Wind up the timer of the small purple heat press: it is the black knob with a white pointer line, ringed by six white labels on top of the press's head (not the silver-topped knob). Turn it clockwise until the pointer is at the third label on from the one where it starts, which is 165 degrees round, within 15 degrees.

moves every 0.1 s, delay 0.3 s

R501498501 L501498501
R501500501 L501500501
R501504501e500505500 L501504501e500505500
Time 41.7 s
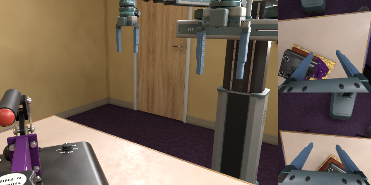C515 R488527518501600500581499441080e508464533 L547527389500600500581500442080e561464410

R501509500e500511499 L501509500e500511500
R501514500e500516499 L501514500e500516499
R501519500e500519500 L501519501e500519500
R501524501e500522500 L500524501e500522500
R501526501e500522500 L500526501e499522500
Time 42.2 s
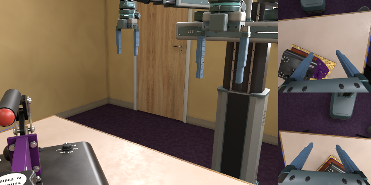C515 R488531518501600500581499441080e508468533 L547531389500600500581500442080e561468410

R501526501e500522500 L501526501e500522500
R501527501e500521500 L501526501e500521500
R501526501e499521500 L501526500e500521500
R500527501e499521500 L501527500e500521499
R500527500e499522499 L501527501e500522500
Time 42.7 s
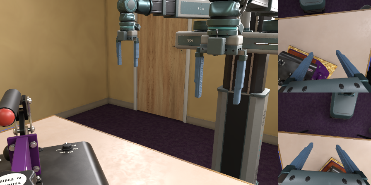C515 R488544518501600500581499441080e508481533 L547544389500600500581500442080e561481410

R501527500e500521499 L501526501e500521500
R501526501e500522500 L501526501e500522500
R501527501e500521500 L501527501e500521500
R501526501e500521500 L501526501e500521500
R501526500e500521500 L500526500e500521500
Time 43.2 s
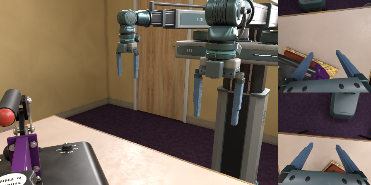C515 R488556518501600500581499441080e508493533 L547556389500600500581500442080e561493410

R501527500e500522500 L500527500e500522499
R501527501e500521500 L501527501e500521500
R501526501e500522500 L501526501e500522500
R500525501e500521500 L501525501e500521500
R500523500e500522500 L501523501e500522500
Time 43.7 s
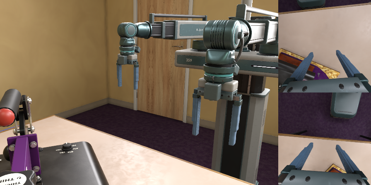C515 R488569518501600500581499441080e508506533 L547569389500600500581500442080e561506410

R501518501e500519500 L501518501e500519500
R501510501e500512500 L501510500e500512499
R501502501
hold
L500498501
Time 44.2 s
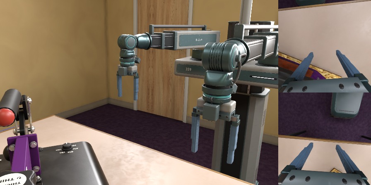C515 R488579518501600500581499441080e508516533 L547579389500600500581500442080e561516410

hold
hold
R499499496500499500472
R497499491500497500500
R492499479500494501500
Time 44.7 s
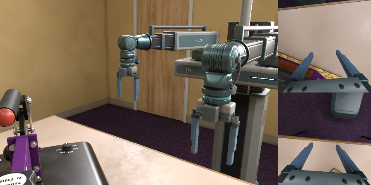C515 R488579518501600500581499441080e508516533 L547579389500600500581500442080e561516410

R487499467499490501500
R483499458499487501500
R481499455499487501500
R481498453500486502500
R482498453499486502500
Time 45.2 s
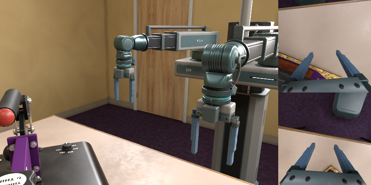C515 R482579503500600499589500454052e502516520 L547579389500600500581500442080e561516410

R482498454499486501500
R481498454499486501500
R481498454499487501500
R481498454499487502500
R482498453499486502500
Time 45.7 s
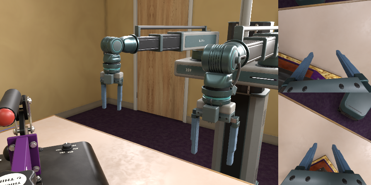C515 R472579477498600498598502479052e491516496 L547579389500600500581500442080e561516410

R482498454500486501500
R481498454500486501500
R481498454499486502500
R482498454499486502500
R482498453499487501500
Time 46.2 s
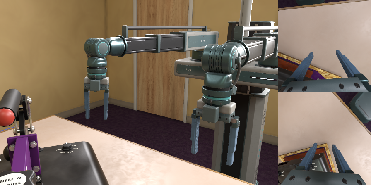C515 R461579451496600497600504505052e480516472 L547579389500600500581500442080e561516410

R482498455499487501500
R483498459499488501500
R487497466499490501500
R491497475499492501500
R495497486500495501500
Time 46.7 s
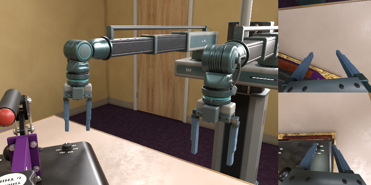C515 R451579426495600494595506530052e470516449 L547579389500600500581500442080e561516410

R497497493
hold
R500497501499500500500
hold
hold
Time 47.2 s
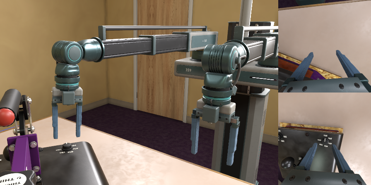C515 R448579417495600494592507537052e467516442 L547580389500600500581500442080e561516410

R501498500
R501503500e499505498 L501503501e500505499
R501511501e499513498 L501511501e500513499
R500516501e499519499 L501517500e500519499
R500516500e499518498 L500516500e499518499
R500509500e499512498 L500510501e499512499
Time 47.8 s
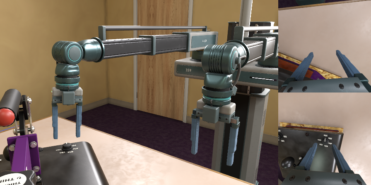C515 R448581418495600493592507537052e467519442 L547581389500600500581500442080e562519410

R501502501
L501497501
hold
hold
R499497502500500500460
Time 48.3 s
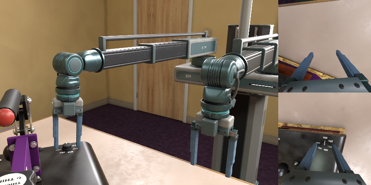C515 R448587418495600493592507537052e467524442 L547588389500600500581500442080e561524410

R499497502500500500460
R499497502500500500460
hold
R501498501500500500464
R501498501500501500500
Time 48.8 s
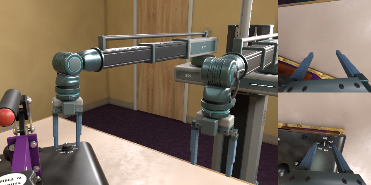C515 R448587418495600493592507537044e467524442 L547587389500600500581500442080e561524410

R501498501500506500500
R501498501499515499500
R501498501498530498500
R501498501497543497500
R501498501497549497500
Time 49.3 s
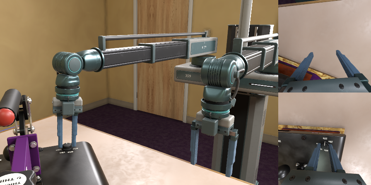C515 R448587418495600494595507531027e467524442 L547587389500600500581500442080e561524410

R501498501497552496500
R501498501497552496500
R501498501496552496500
R501498501496552496500
R501499501496552495500
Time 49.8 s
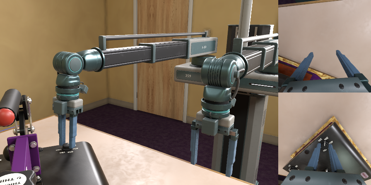C515 R448587418494600494586502449027e467524442 L547587389500600500581500442080e561524410

R501499501496552495500
R501499501496553496500
R501499501496553496500
R501499501496551496500
R501500501496548496500
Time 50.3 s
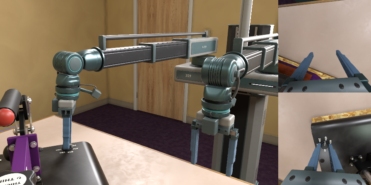C515 R448587418494600494505494400026e467524442 L547587389500600500581500442080e561524410

R500499501496542497500
R500499501497529498500
R500499501498516499500
R500499501499507500500
hold
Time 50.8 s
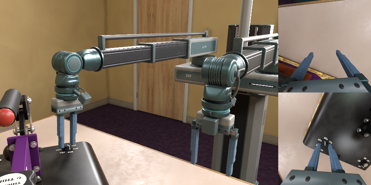C515 R448587418495600494424492435026e466524442 L547587389500600500581500442080e561524410

hold
R500499500500500500500
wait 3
R500499501500499500520
hold
hold
R500499500500500500500
hold
hold
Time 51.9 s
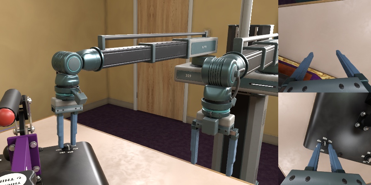C515 R448587418495600494420492440026e466524442 L547587389500600500581500442080e561524410

R501496502
hold
hold
hold
hold
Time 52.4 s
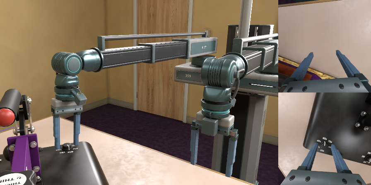C515 R447587418495600494420493440046e466524442 L547587389500600500581500442080e561524410

hold
R501494501 L501495501
R501488501e499491499 L501489501e500491499
R501481500e499484499 L501481501e499484499
R501474500e499480499 L500475500e499480499
R501469501e500478500 L500470500e499478499
R500468501e500478500 L501469501e499478499
R500469501e499479500 L501469501e500479500
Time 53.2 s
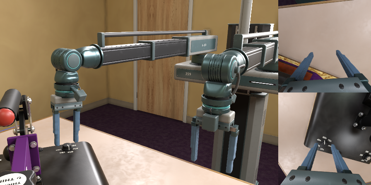C515 R447583418495600494420493440046e466521442 L547584389500600500581500442080e562521410

R500469501e499478499 L500469501e499478499
R501469501e499478499 L500469501e499478499
R501469500e499479499 L501469501e500479499
R501469500e499479499 L501470500e500479499
R501471500e499478499 L501471500e500478499
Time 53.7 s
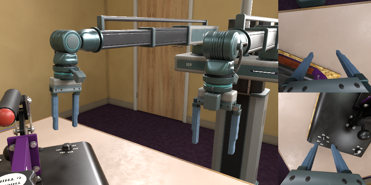C515 R447571418495600493420492440046e466508442 L547571389500600500581500442080e561508410

R501475501e498478498 L501475501e499478499
R500483501e498486498 L501483501e499486500
R500493501
hold
hold
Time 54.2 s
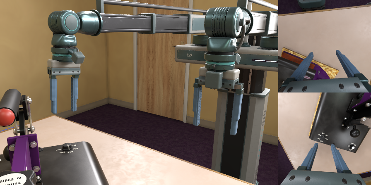C515 R448557418495600494420493440046e466494442 L547557389500600500581500442080e562494410

hold
hold
L500498501
hold
hold
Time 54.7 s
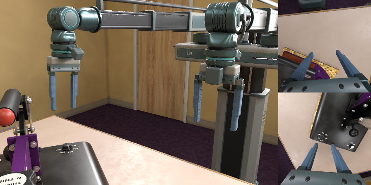C515 R447557418495600494420493440046e466494442 L547557389500600500581500442080e562494410

hold
hold
hold
hold
hold
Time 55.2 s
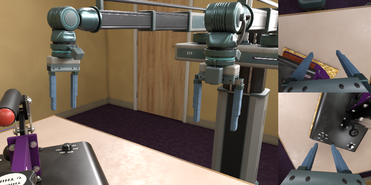C515 R447557418495600494420493440046e466494442 L547557389500600500581500442080e561494410

done
